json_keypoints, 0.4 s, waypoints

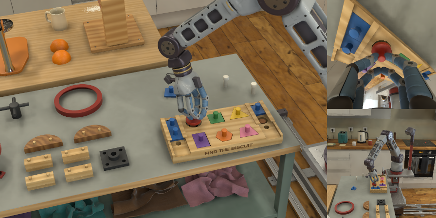R 683 -293 78, -20 27 -94, -80 -60 0, 9, tips 19 -12 147, 18 13 147, -18 4 144, -18 -7 144. Base. Camera 1068 931 1126, -17 -76 -62, -97 26 -5
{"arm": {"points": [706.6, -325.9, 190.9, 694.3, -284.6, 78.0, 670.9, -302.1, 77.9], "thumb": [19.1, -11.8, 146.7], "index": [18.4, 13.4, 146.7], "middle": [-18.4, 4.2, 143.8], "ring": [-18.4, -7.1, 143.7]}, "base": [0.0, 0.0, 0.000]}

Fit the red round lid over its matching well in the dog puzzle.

{"arm": {"points": [712.2, -325.2, 183.0, 691.6, -287.5, 70.5, 675.5, -299.4, 71.2], "thumb": [18.3, 0.9, 140.7], "index": [15.4, -6.6, 137.7], "middle": [-18.4, -7.1, 138.0], "ring": [-18.4, 4.0, 138.0]}}
